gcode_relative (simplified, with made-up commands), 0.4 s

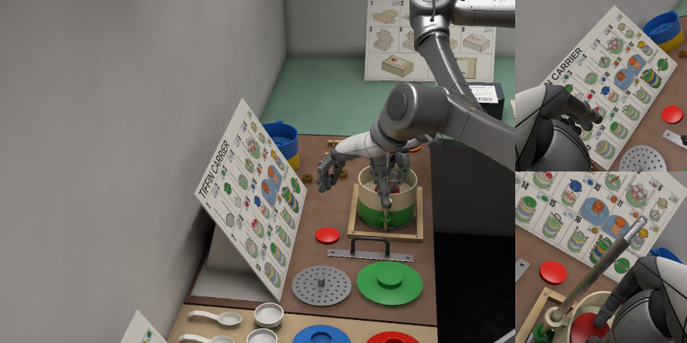R 557 37 108, 2 0 -100, 99 -16 2, 4, tips 16 36 134, 17 65 135, 7 47 80, -11 44 71. L 605 297 262, 0 0 -100, -91 42 0, 104, tips 9 10 133, 25 -112 135, 6 -113 135, -11 -113 131. Base. Camera 539 1319 950, 21 -82 -53, -98 -20 -7

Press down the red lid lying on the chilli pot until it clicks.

T1 G91 G1 X0.7 Y0.9 Z8.8 A0.0 B0.0 C0.0 S9.8
T1 M100 (thumb) 0.0 0.0 1.0
T1 M100 (index) -0.2 1.2 -0.1
T2 G91 G1 X0.4 Y0.0 Z-0.3
